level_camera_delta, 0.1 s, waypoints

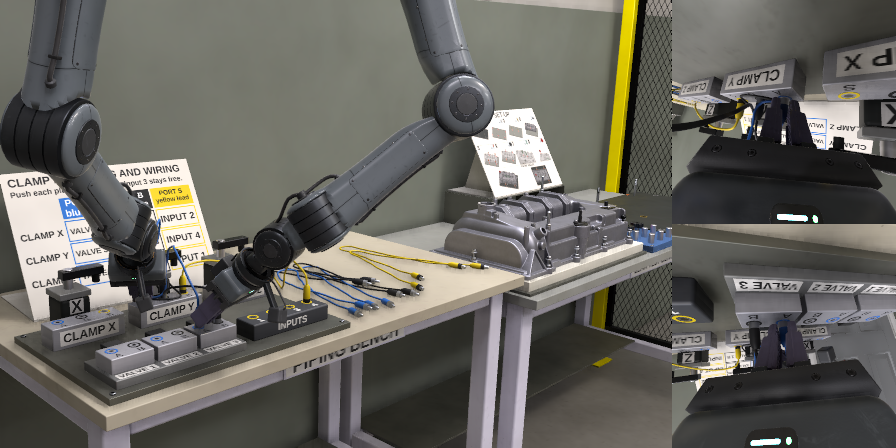R -215 459 1279, -64 70 31, -43 0 -90, 12. L -349 461 1402, -11 70 71, -99 1 -16, 12. Base. Camera 537, 1 22 97, 100 -2 0

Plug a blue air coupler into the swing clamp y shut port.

R500503500499500499515 L501505499500500500515 B500500500
